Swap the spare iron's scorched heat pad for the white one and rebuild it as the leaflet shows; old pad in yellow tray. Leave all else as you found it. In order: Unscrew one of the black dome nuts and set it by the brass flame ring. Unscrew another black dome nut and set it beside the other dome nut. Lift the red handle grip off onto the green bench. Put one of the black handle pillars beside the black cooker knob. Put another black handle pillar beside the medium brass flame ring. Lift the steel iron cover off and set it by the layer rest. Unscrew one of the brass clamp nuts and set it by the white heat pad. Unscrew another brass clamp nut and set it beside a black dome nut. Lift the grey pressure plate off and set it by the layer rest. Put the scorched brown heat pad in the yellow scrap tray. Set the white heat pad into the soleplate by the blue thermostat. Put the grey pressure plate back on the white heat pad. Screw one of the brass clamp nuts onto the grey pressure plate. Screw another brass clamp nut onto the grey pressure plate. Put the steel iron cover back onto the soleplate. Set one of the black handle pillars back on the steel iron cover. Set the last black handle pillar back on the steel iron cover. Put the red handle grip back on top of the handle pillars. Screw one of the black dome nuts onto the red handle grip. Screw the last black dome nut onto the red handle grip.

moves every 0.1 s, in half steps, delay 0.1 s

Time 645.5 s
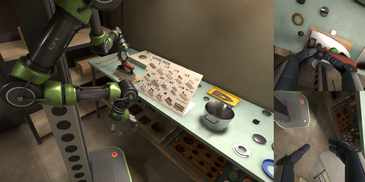C536 R496656384529595511589469534050t500466646i512532647m488532647e418577352 L477658580500600500594500465019t500520644i512485646m488483646e445599501

L500498498500364500500
L500498498500362498500
L500498500502362498500t500499499
L500500500502368500500
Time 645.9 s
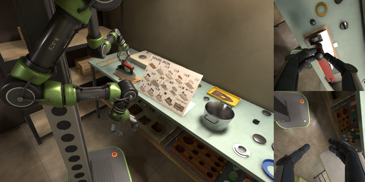C536 R496656383529595511589469534050t500466646i512532647m488532647e418577352 L477658580500600499589501546020t500520644i512484646m488483646e443601489

L500498500504378500500t500503501i500502501m500499500
L502498500504418500500i500503501
L502498500502458498500t500501501i500499500m500501500
Lt500495498i500503498m500506498
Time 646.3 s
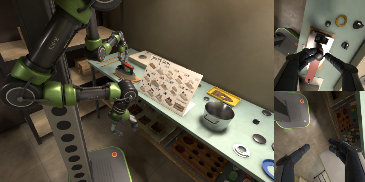C536 R496656383529595511589469534050t500466646i512532647m488532647e418577352 L477658581500600501552499586022t500523645i512485647m488481647e442601483

L502500498500506500500t500489496i500507496m500511496
L502500496500542502500t500488496i500509497m500512496
L502500496500584502500i500509497
L502498498498616500500
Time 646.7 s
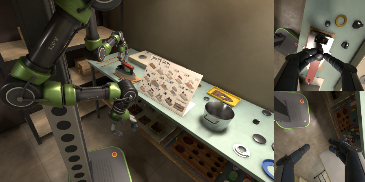C536 R496656383529595511589469534050t500466646i512532647m488532647e418577352 L477658581499600501567500574016t500519644i512487645m488484646e442601484

L502498496498630498500t500490497
L502498496498634498500
L502498496500636498500t500491497i500506498m500508497
L502498496500638498500i500505498
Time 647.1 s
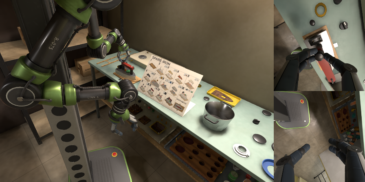C536 R496656384529595511589469534050t500466646i512532647m488532647e418577352 L477658581499600501600500504016t500519644i512487645m488484646e444600495

L500498494500634498500t500494499i500504499m500506499
L500498494498600500500
L500498496498556500500m500507498
L498498496t500493498i500505498m500508497
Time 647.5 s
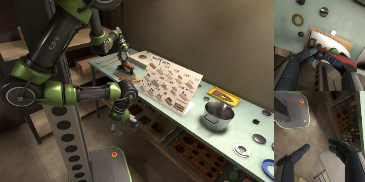C536 R496656384529595511589469534050t500466646i512532647m488532647e418577352 L477658580501600501583500444017t500518644i512486646m488483647e446598505

Lt500492497i500507498m500509497
Lt500491496i500508497m500510496
Lt500490496
hold
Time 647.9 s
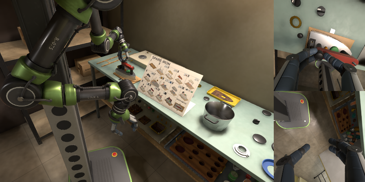C536 R496656384529595511589469534050t500466646i512532647m488532647e418577352 L477658580501600500581499442016t500518644i512487646m488484646e446598506

hold
L500498498500500500500
hold
hold
hold
L500498498500500500500
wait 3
Lt500492497i500506497m500508497
L498498498502490500500t500497499i500502499m500503499
L498498498502452500500t500501500i500499500m500499500
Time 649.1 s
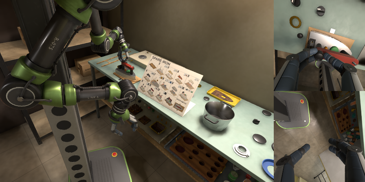C536 R496656384529595511589469534050t500466646i512532647m488532647e418577352 L477658580501600500581499441016t500518644i512487646m488484646e446597506

L498498498500408500500t500502500i500498500m500499500
L498500498500378500500t500501500i500499500m500499500
L500498498500366500500
L500498500502362500500
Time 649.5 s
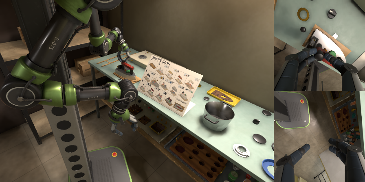C536 R496656384529595511589469534050t500466646i512532647m488532647e418577352 L477658581500600500600500491020t500520644i512485646m488482647e444600496

L500498500502362500500
L500498500502366500500
L502498500504374500500t500501502i500501501
L502498502504408498500t500498502i500503501
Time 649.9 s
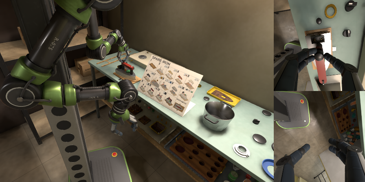C536 R496656383529595511589469534050t500466646i512532647m488532647e418577352 L477658581499600499575501567020t500520644i512485646m488481647e443601485

L502498500i500498501
Lt500495500
L504500498500500502500t500494500m500501500
L504500498500534502500t500498499i500502499
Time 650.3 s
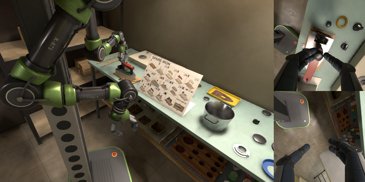C536 R496656383529595511589469534050t500466646i512532647m488532647e418577352 L477658581500600501551499586019t500518646i512484647m488481647e442601483

L502500498500576502500t500494497i500508497m500506498
L502500496500610500500t500490495i500512496m500510496
L500500498500628500500t500488495i500512496m500510497
L502498498500634498500t500491497i500508498m500506499
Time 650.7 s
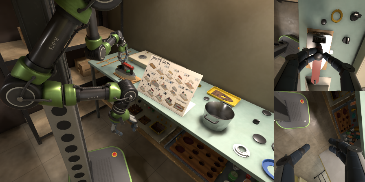C536 R496656383529595511589469534050t500466646i512532647m488532647e418577352 L477658581499600500577500563016t500517645i512485646m488483646e443601486

L500498498500638498500m500505499
L500498498500638498500
L500498498498638500500t500490496i500509497m500506497
L500498498498608500500t500495498i500504499m500503499
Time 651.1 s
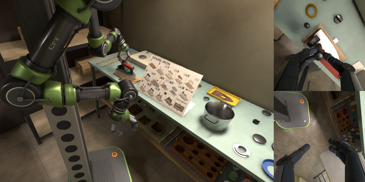C536 R496656383529595511589469534050t500466646i512532647m488532647e418577352 L477658580500600501597500477015t500517645i512486646m488483646e445599501

L498498500498564500500t500500499i500499500m500499500
L498498500500496500500t500502500i500498500m500498500
L498498502500434500500t500503500i500497500m500497500
L498498500500388500500i500497500m500497500
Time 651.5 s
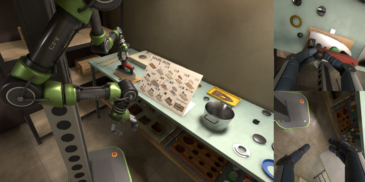C536 R496656384529595511589469534050t500466646i512532647m488532647e418577352 L477658580500600500586500449019t500519645i512485646m488482646e446598503

L498498500500368500500
L500498498500362500500m500500501
L502498498502362500500i500498500
L502498500502364500500i500498500
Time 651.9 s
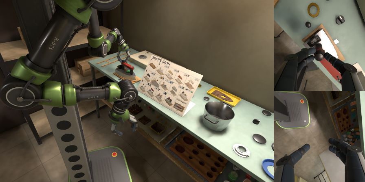C536 R496656383529595511589469534050t500466646i512532647m488532647e418577352 L477658581499600499597501524023t500521645i512482647m488479647e444601491

L500498500504370500500i500498500
L500498502504392498500t500496500i500505500m500506499
L502498500504434498500i500505500
Li500505500m500503499
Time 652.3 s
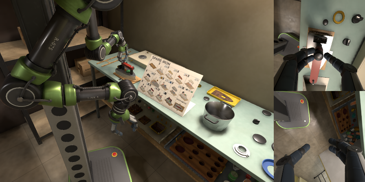C536 R496656383529595511589469534050t500466646i512532647m488532647e418577352 L477658581500600500556500583020t500519645i512482647m488481647e442601483

L502498500500494500500i500501500m500501500
L500498500500520500500t500496498i500504498m500505498
L502500498500560500500t500491497i500508497m500509497
L502500498500596500500m500510497
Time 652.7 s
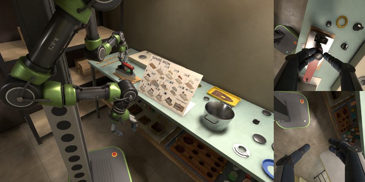C536 R496656383529595511589469534050t500466646i512532647m488532647e418577352 L477658581500600500556500583017t500517645i512484647m488482647e442601484

L502498498500622500500t500492497
L500498498500632500500
L500498500500636498500m500507498
L500498500500638498500
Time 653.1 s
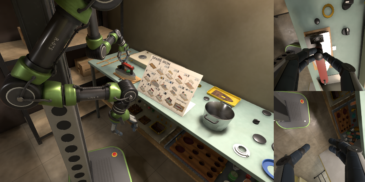C536 R496656383529595511589469534050t500466646i512532647m488532647e418577352 L477658580499600500597501526016t500517645i512485646m488484647e444600493

L500498500500638498500t500490496i500507497m500508497
L500498498500624500500t500494498i500505498m500505498
L500498500498582500500t500499500i500501500m500501500
L500498500498526500500t500501500i500499500m500499500
